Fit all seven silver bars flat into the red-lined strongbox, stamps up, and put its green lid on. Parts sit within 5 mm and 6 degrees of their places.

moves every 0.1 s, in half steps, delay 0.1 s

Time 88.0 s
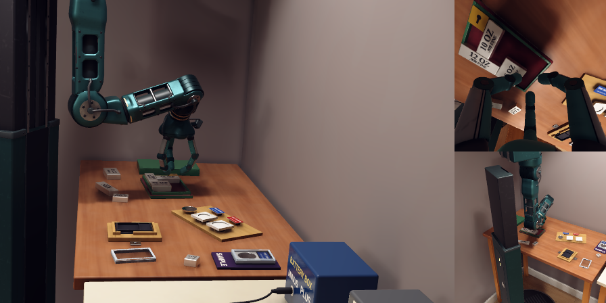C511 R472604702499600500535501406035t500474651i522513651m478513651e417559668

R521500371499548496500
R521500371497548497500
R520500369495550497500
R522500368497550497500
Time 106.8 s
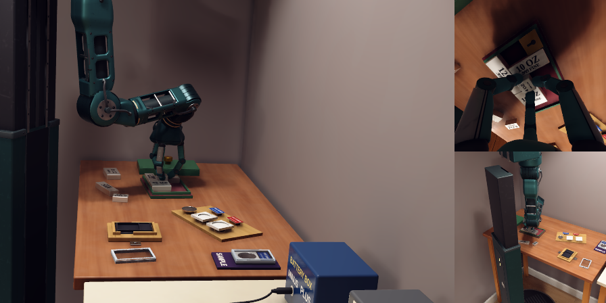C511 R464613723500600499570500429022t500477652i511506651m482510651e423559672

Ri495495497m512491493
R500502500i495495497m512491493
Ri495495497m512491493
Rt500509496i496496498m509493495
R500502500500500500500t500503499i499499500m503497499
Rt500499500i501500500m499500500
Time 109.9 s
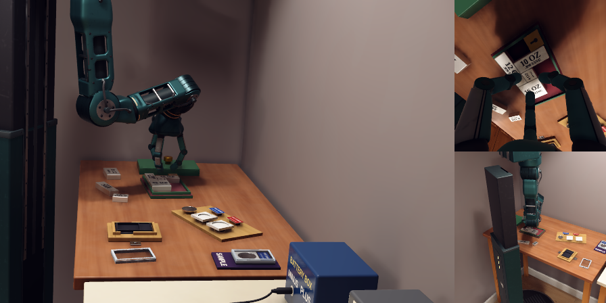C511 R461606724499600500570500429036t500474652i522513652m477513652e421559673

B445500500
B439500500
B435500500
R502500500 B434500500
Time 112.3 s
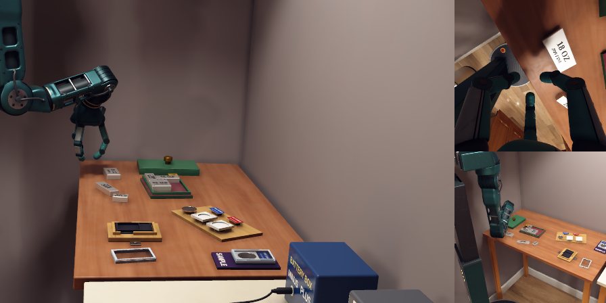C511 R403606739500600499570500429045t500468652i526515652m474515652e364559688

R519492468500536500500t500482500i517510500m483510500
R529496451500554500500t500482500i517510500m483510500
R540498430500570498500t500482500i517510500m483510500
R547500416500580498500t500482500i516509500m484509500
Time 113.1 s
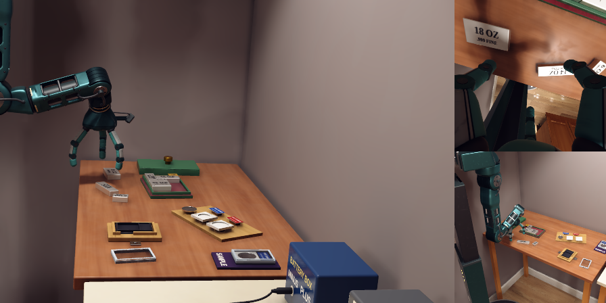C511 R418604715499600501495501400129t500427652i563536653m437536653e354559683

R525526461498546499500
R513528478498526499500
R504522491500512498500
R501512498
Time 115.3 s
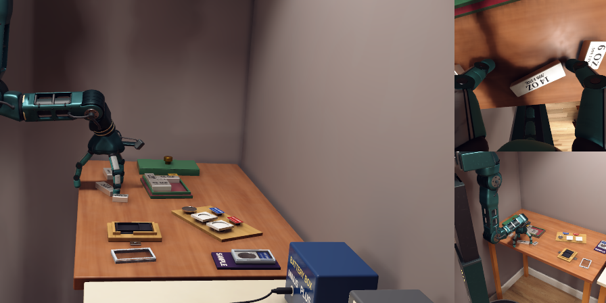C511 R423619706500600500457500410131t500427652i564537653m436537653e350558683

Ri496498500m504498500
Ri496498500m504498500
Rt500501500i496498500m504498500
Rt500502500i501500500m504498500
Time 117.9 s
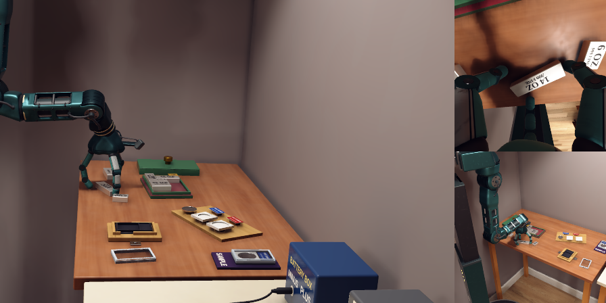C511 R423619706500600500457500410090t500449652i560535653m466520653e350558683

Rt500505500m504497500
Rt500505500m504497500
Rt500505500m504498500
Rt500504500m504498500
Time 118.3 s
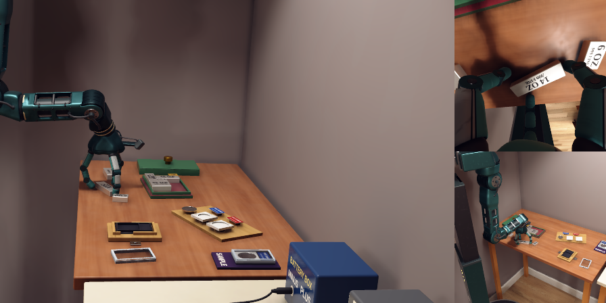C511 R423619706500600500457500410082t500455652i560535653m471517652e350558683

Rt500504500m504498500
Rt500504500m504498500
Rt500504500m504498500
Rt500504500m504498500
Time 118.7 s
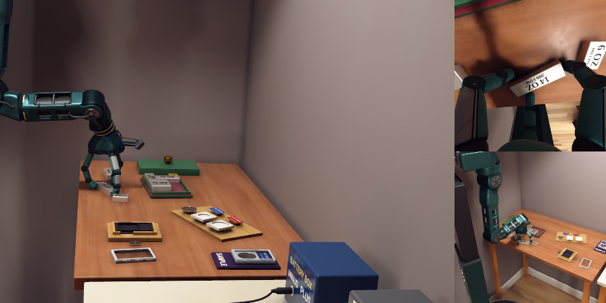C511 R423619706500600500457500410076t500460652i560535653m475514652e350558683

Rt500504500m504498500
Rt500504500m504497500
Rt500504500m504497500
Rt500504500m505497500
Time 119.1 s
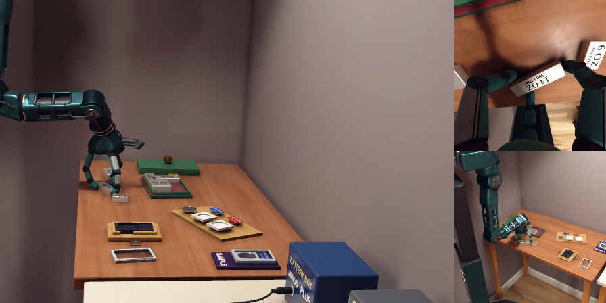C511 R423619706500600500457500410069t500465652i560535653m479512653e350558683

Rt500504500m500500499
Rt500504500m499500499
Rt500504500
Rt500504500
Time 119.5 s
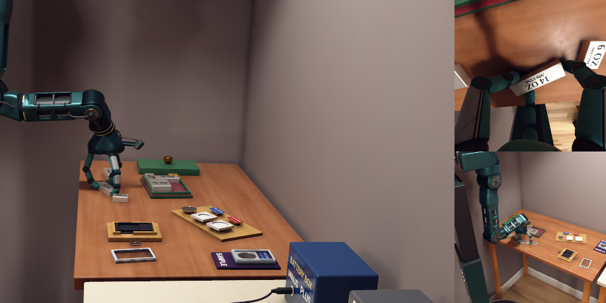C511 R423619706500600500457500410065t500470652i560535653m481511652e350558683

Rt500504500
Rt500504500
Rt500504500
Rt500510496i484491501m513492494
Rt500521489i466480498m527484483
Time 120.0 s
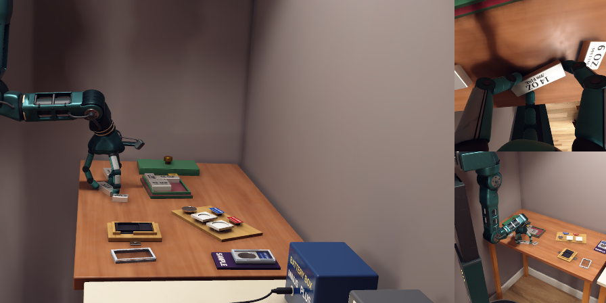C511 R423619706500600500457500410062t500475652i560535653m480512652e350558683

Rt500529483i453473492m537479472
Ri457475492
Ri464480493m535479472
Ri470483494m535479472
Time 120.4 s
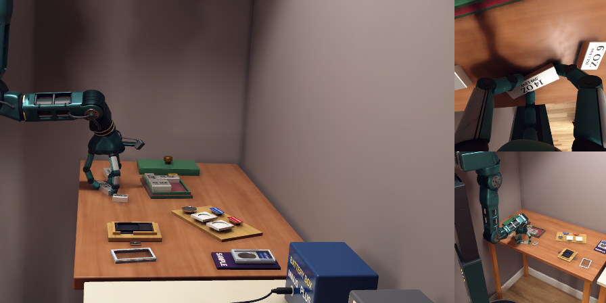C511 R424619706500600500457500410048t500478651i547527654m482510651e350558683

Rm535478472
R500498500m535478472
R500494500m534477472
R502486500m534477472
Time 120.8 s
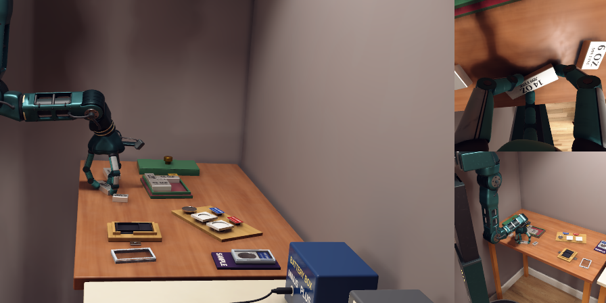C511 R423619706500600500457500410048t500478651i547527654m482510651e350558683

R506470500t499527484i470483493m534477472
R518454506t499527484m533476472
R552444516t499527484i470483493m533476472
R589444527t499527485i470483493m533475472
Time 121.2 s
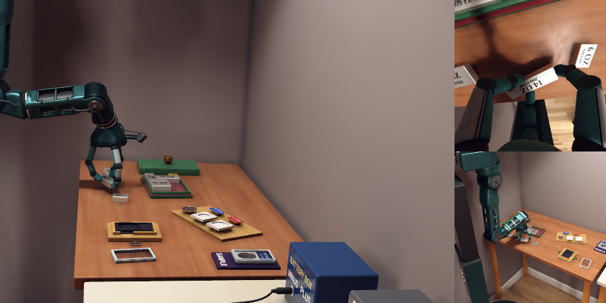C511 R426612707500600500457500410048t500478651i547527654m482510651e352559683

R624456534t499527485i470484494m533475472
R644470539t499527485i471484494m533474472
R655482541500494498500t499527485i471484494m533474472
R650490538501484496500t499527484i472485494m533474471
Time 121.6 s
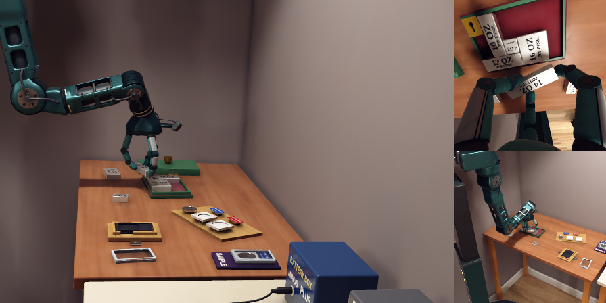C511 R452605714499600500457500410048t500478651i547527654m482510651e376557687

R632492530502468493500t499527484i472485494m533473471
R616492524502452491500t499527484i473485494m533473470
R586492513501436489500t499527484i473486494m533473470
R554490503500420485500t499527484i474486495m533473470
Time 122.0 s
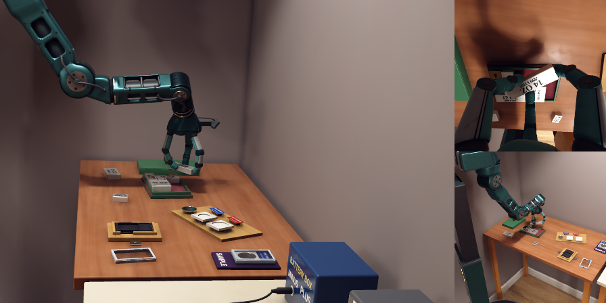C511 R479604721503600501482501402048t500478651i547527654m482510651e406545692

R525492494497410482500t499527484i474486495m533472470
R508490492495408481500t498527484i475487495m532472470
R501490489493410481500t498528484i476487495m532472470
R501490487489410482500t498528484i476487496m532472471
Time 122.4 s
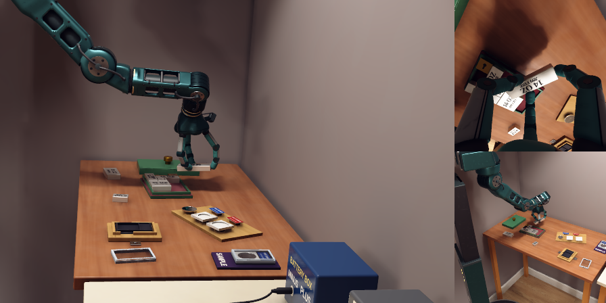C511 R484603720514599503544497410048t500478651i547527654m482510651e419534693

R501492487486410485500t498528484i477488496m532472471
R501492489484410486500t498528484i477488496m531471471
R502492491482410486500t498528484i478488496m531471471
R501494489481410488500t498528484i478489496m531471471
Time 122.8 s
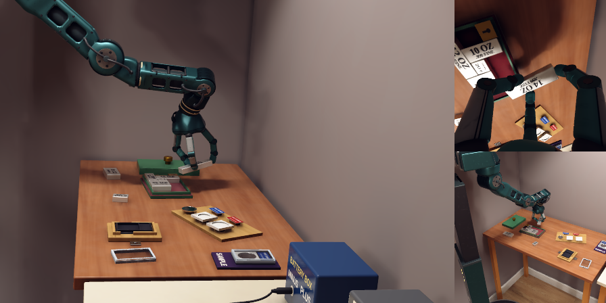C511 R485601717523597506588482456048t500478651i547527654m482510651e423529695

R501494489479410491500t498527484i479489496m531471470
R501494489477412491500t498527485i479489497m531471471
R501496489476412494500t498527485i480490497m531470471
R501498489476412496500t498527485i480490497m530470471
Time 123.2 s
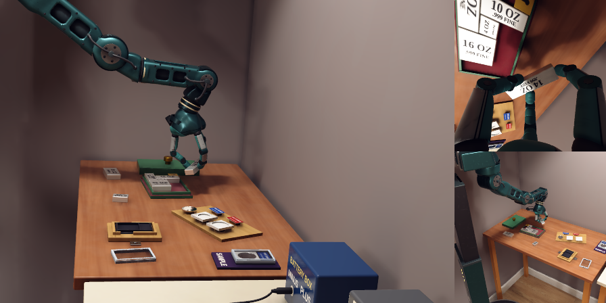C511 R485601715525596506594474521048t500478651i547527654m482510651e425526699

R504498491475410498500t498527485i481490497m531470471
R501500489475410500500t498527485i481490497m530470471
R501500489476410502500t498527485i481491497m530469471
R501500487478412504500t498527485i481491497m529469471
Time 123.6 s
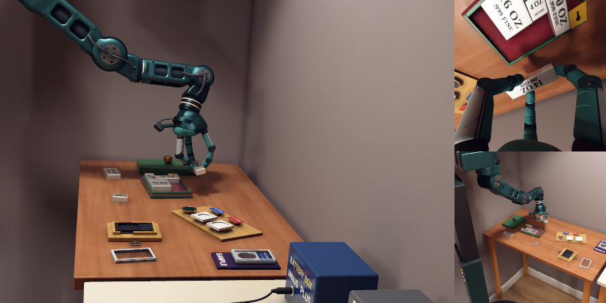C511 R486601713522597505561482577048t500478651i547527654m482510651e423527704

R497500488479412507500t498527485i482491497m529469471
R488504485480410509500t498527485i482491497m529469471
R475504484482410511500t498526485i482491497m529469471
R464506482485410514500t498526485i481491498m529469472
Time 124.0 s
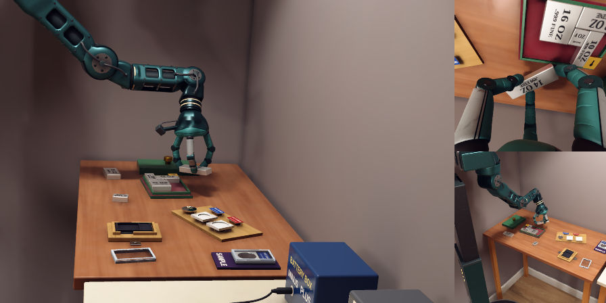C511 R485602710514599503502497600048t500478651i547527653m482510651e417533704

R460504481489410513500t498527485i481491498m529469472
R456504480493414512500t498527485i482491498m529469472
R456506480494428510500t498527485i481491498m529469472
R459512484496448507500t498527485i481492498m529469472
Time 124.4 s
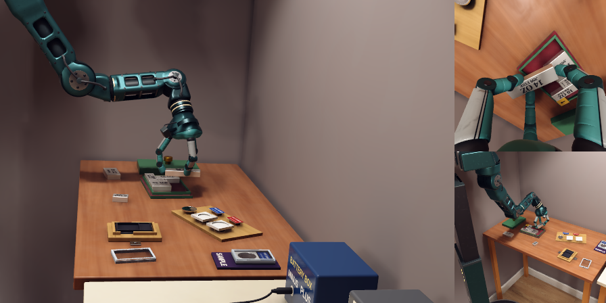C511 R476604706503600501443501582048t500478651i547527653m482510651e403545699

R466520488499470504500t498527485i481492498m529469472
R475528492500486502500t498527485i481492498m529469472
R486524495t498527485i481492498m529469472
R496516499t498527485i481492498m529469472
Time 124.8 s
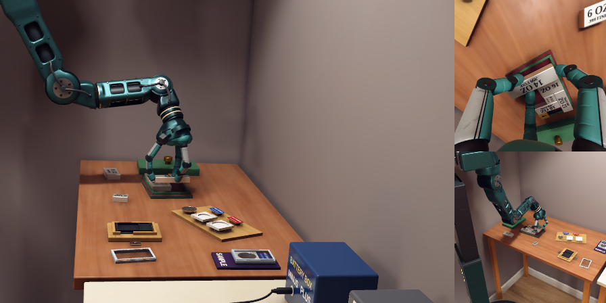C511 R470609704500600500428500569048t500478651i547527653m482510651e394550696

R500504500t498526485i481492498m529469472
R500500500t498526485i481492498m529469472
Rt498527485i481492498m529469472
Rt498527485i481492498m529469472
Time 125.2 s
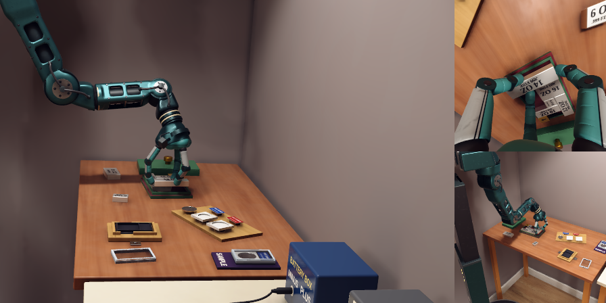C511 R470611703500600500428500569048t500478651i547527653m482510651e394551695

Rt498527485i481492498m529469472
Rt498526485i481492497m529469472
Rt498526485i481492497m529469472
Rt498527485i481492497m529469472
Rt498527485i481492498m529469472
Rt498527485i481492498m529469472
Rt498526485i481492497m529469472
Rt498526485i481492497m529469472
R500498500t498527485i481492497m529469472
R500500500t498527485i481492498m529469472
R500502500t498527485i481492498m529469472
R500504500t498526485i481492497m529469472
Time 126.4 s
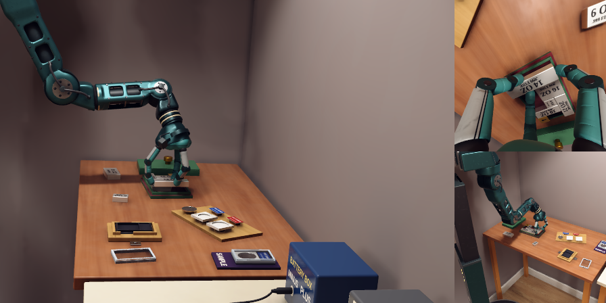C511 R470611703500600500428500569048t500478651i547527653m482510651e394551695

R500502500t498526485i481492497m529469472
R498502500t498526485i481492497m529469472
R498502500t498527485i481492498m529469472
R499504502t498527485i481492498m529469472
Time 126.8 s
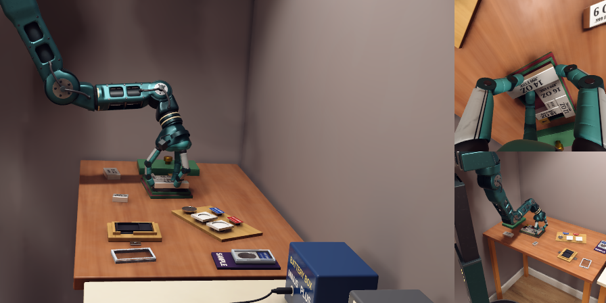C511 R470612703500600500428500570048t500478651i547527653m482510651e394551695

R499504502t498526485i481493498m529469472
R499502502t498526486i481493498m529469473
Rt498526485i481493497m529469472
Rt498527485i481493498m528469473
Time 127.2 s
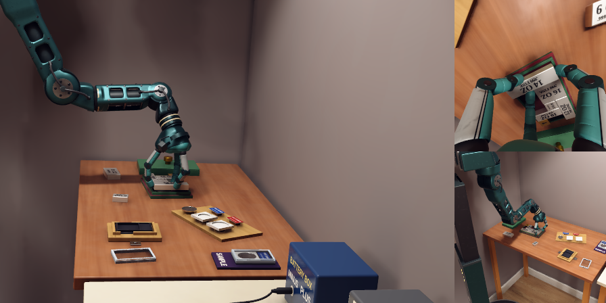C511 R470613704500600500428500569048t500478651i547527653m482510651e394551696

Rt498527485i481493497m529469472
Rt498527486i481493498m528469473
Rt498526485i481493497m528469473
Rt498527485i481493497m528469473
Rt498527484i481493497m529469472
Rt498527485i481493498m529469473
Rt498527485i481493498m528469473
Rt498527485i481493498m528469473
Rt498527485i481493498m528469473
R498498500t499520490i487495499m525479482
Rt500506498i496499500m507492497
Rt500499500i501500500m499500500
